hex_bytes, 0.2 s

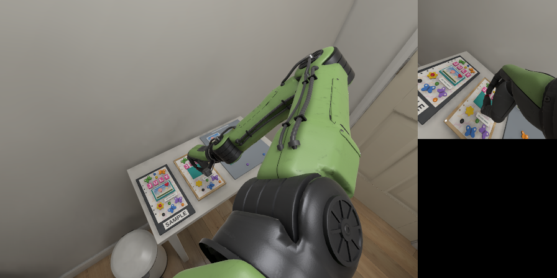R -43 589 374, -5 100 -2, -73 -2 68, 1, tips 18 34 106, 19 56 108, 7 45 66, -10 42 58. Base. Head -51 48. Camera 710, 0 75 67, 100 0 0

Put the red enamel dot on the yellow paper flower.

7DF7F092080B80B7FCFFF800800800800800800800800800800800800800800800800800
